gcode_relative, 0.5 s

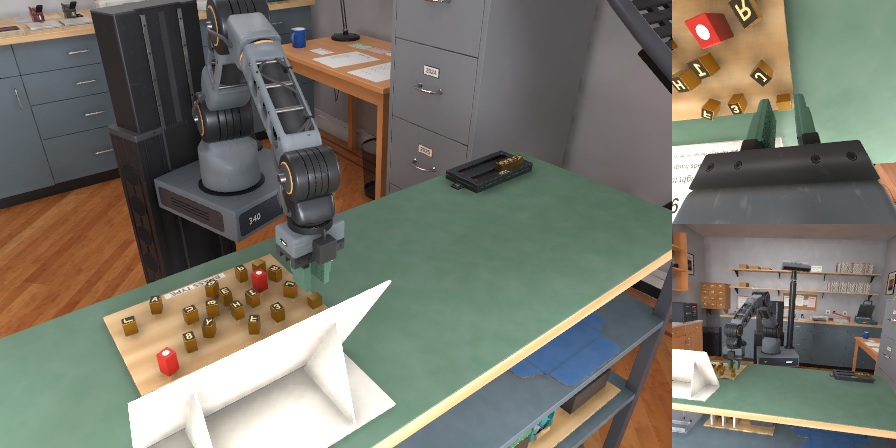R 507 -235 921, -5 2 -100, 26 97 0, 25. Base. Camera 975 -764 1442, -53 67 -51, 79 61 -2

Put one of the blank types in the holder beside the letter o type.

G91 G1 X0.0 Y-2.3 Z-23.3 A0.1 B0.0 C-0.5 S25.0
